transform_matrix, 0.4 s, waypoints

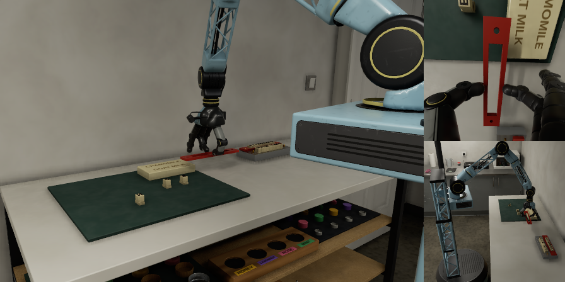R 706 -165 81, 0 -1 -100, 97 -23 0, 34, tips 0 -31 158, 30 100 174, 0 26 160, -30 100 174. Base. Camera -106 765 395, 64 -74 -21, -75 -66 2
matrix: 0.230 0.973 -0.004 0.706 0.973 -0.230 -0.008 -0.165 -0.008 -0.002 -1.000 0.081; gripper: 0.034; thumb: 0.000 -0.031 0.158; index: 0.030 0.100 0.174; middle: 0.000 0.026 0.160; ring: -0.030 0.100 0.174
base: 0.000 0.000 0.000

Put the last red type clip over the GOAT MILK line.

matrix: 0.211 0.977 -0.001 0.696 0.977 -0.211 -0.007 -0.331 -0.007 0.001 -1.000 0.078; gripper: 0.019; thumb: 0.000 -0.028 0.157; middle: 0.000 0.021 0.158
